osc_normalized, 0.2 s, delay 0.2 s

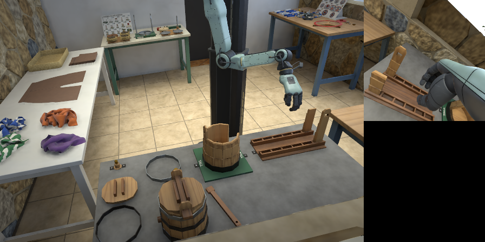R 180 521 220, 0 0 -100, 75 67 0, 28, tips 19 33 148, 30 79 150, 8 80 149, -13 49 80. Base. Camera 1407 756 935, -65 -52 -56, -58 81 -8

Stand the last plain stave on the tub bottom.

[-0.208, 0.192, -0.050, -0.004, -0.004, 0.040, 0.51, 0.000, 0.000, 0.000, 0.000, 0.000, 0.000, 0.000, 0.000, 0.000, 0.000, 0.000, 0.000, 0.000, 0.000, 0.000]
